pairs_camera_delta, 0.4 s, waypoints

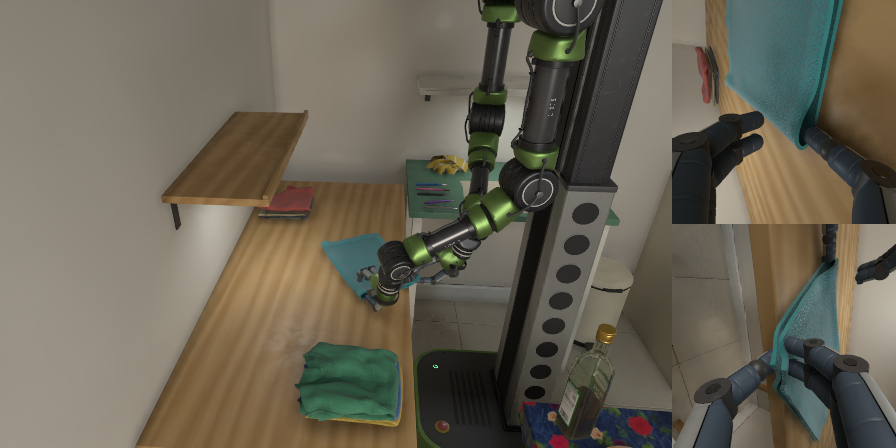R 234 156 1453, -84 46 29, -54 -73 -41, 1, tips 0 -10 147, 12 8 148, -12 7 147. L 85 178 1373, -32 10 94, 23 97 -2, 36, tips 0 27 145, 12 -26 146, -12 -26 147. Base. Camera 891, -1 -86 -51

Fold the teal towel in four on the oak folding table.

R: position x=+0 y=+0 z=+0 grip=-1 thumb thumb_x=+0 thumb_y=+29 thumb_z=-16 index index_x=+0 index_y=-22 index_z=-11 middle middle_x=+0 middle_y=-22 middle_z=-11 | L: position x=-8 y=-8 z=+14 grip=-1 thumb thumb_x=+0 thumb_y=+0 thumb_z=+0 index index_x=+0 index_y=+0 index_z=+0 middle middle_x=+0 middle_y=+0 middle_z=+0 | base forward=+0 left=+0 turn_left=+0.0
